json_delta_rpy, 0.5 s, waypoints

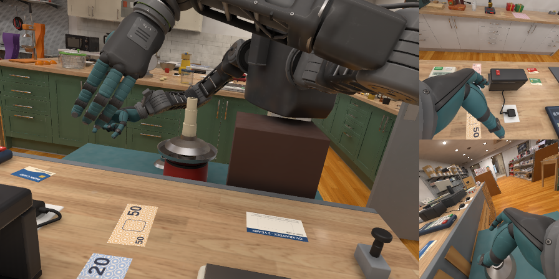R 561 -150 203, 52 62 -59, 77 -64 1, 45, tips 15 6 125, 15 88 125, 6 44 74, -10 41 66. L 561 343 435, 46 -40 -80, -20 -92 34, 96, tips 15 12 123, 21 -106 124, 4 -106 125, -13 -107 122. Base. Camera 529 809 523, -33 -89 -32, -94 31 12

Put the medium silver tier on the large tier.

{"right": {"position": {"x": 20.1, "y": -3.5, "z": -63.6}, "rotation": {"roll": -1.3, "pitch": 1.0, "yaw": 2.7}, "grip": 0.39, "thumb": {"thumb_x": -0.1, "thumb_y": 1.8, "thumb_z": 0.1}, "index": {"index_x": 0.5, "index_y": -1.4, "index_z": 0.0}, "middle": {"middle_x": -0.2, "middle_y": 0.0, "middle_z": 0.5}, "ring": {"ring_x": 0.0, "ring_y": 0.0, "ring_z": 0.6}}, "left": {"position": {"x": 0.4, "y": -0.1, "z": 0.0}}, "base": {"forward": 0.2, "left": -0.1, "turn_left": 0.0}}
